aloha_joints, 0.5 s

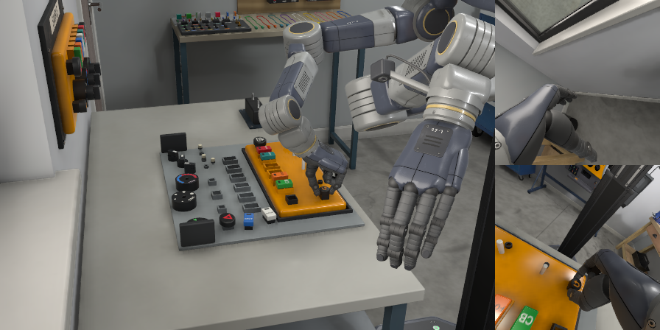R joints 2 79 -99 61 114 -100 -117, 387 -10 51, -1 -11 -99, -100 3 1, 8, tips 16 30 124, 15 62 125, 7 45 63, -10 42 56, -22 42 51. L joints -1 83 58 91 -58 -93 -35, 471 506 283, 0 0 -100, -73 -68 0, 96, tips 15 12 123, 21 -106 124, 4 -106 125, -13 -107 122, -28 -104 102. Torso joints 608. Base. Camera 785 1051 673, -18 -88 -45, -98 21 -1
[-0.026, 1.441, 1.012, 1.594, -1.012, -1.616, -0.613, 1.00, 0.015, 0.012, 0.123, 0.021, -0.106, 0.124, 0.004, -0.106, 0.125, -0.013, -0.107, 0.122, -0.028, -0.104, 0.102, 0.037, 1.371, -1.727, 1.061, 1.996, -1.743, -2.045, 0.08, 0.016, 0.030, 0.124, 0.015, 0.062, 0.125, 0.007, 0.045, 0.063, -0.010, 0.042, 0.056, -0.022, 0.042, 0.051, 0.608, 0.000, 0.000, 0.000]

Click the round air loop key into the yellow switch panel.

[-0.025, 1.445, 1.009, 1.592, -1.014, -1.618, -0.613, 1.00, 0.015, 0.012, 0.123, 0.021, -0.106, 0.124, 0.004, -0.106, 0.125, -0.013, -0.107, 0.122, -0.028, -0.104, 0.102, 0.046, 1.376, -1.716, 1.079, 1.994, -1.751, -2.030, 0.00, 0.020, 0.061, 0.111, 0.021, 0.033, 0.112, 0.007, 0.045, 0.063, -0.011, 0.043, 0.055, -0.021, 0.041, 0.051, 0.607, 0.000, 0.000, 0.000]
